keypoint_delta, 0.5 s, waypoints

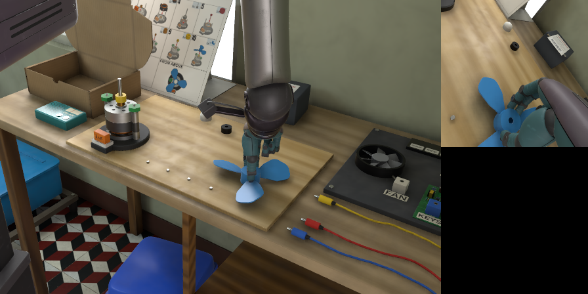R 80 541 823, 0 100 -3, 6 3 100, 32, tips 16 21 124, 24 68 125, 6 67 125, -10 40 62, -21 39 56. Base. Camera 583, 2 51 86, 100 -3 0

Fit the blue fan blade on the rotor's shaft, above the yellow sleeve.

R451450529505501514497500484t500516497i499493498m500491497r500501494l500501497 B500500500
